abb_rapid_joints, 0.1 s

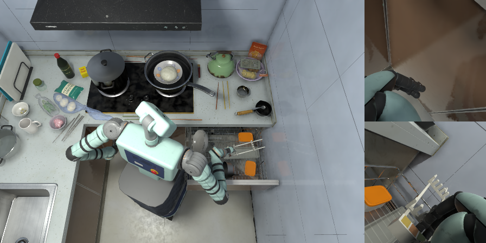R joints -10 42 -21 115 5 -85 117, 351 -392 718, 21 -11 -97, 64 -74 22, 8, tips 13 27 104, 18 48 105, 3 47 106. L joints -46 46 -29 105 110 29 28, 96 347 638, 71 -46 -53, -2 -77 63, 81, tips 13 10 103, 18 -89 104, 3 -89 105. Torso joints 247. Base. Camera -290 -319 2390, 38 18 -91, 43 -90 0
T_ROB_R: MoveAbsJ [-10.1,41.9,-21.2,115.2,4.6,-84.9,117.0], vmax, fine, tool0;
T_ROB_R: g_MoveTo 8.2;
T_ROB_R: Set_thumb [12.5,26.8,104.3];
T_ROB_R: Set_index [17.8,47.9,105.0];
T_ROB_R: Set_middle [3.5,47.3,106.2];
T_ROB_L: MoveAbsJ [-46.4,45.6,-28.9,104.8,109.8,29.1,27.9], vmax, fine, tool0;
T_ROB_L: g_MoveTo 80.6;
T_ROB_L: Set_thumb [12.7,10.3,103.3];
T_ROB_L: Set_index [17.8,-89.0,104.3];
T_ROB_L: Set_middle [3.4,-89.5,105.3];
Set_torso [247.2];
Set_base [0.0,0.0,0.0];

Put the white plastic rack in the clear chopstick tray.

T_ROB_R: MoveAbsJ [-3.6,36.2,-19.3,106.7,14.1,-90.3,114.8], vmax, fine, tool0;
T_ROB_R: g_MoveTo 0.0;
T_ROB_R: Set_thumb [11.9,36.9,101.3];
T_ROB_R: Set_index [17.3,41.2,102.3];
T_ROB_R: Set_middle [3.3,42.2,104.0];
T_ROB_L: MoveAbsJ [-46.3,45.5,-28.9,104.7,109.7,29.1,28.0], vmax, fine, tool0;
Set_base [0.2,0.0,0.0];
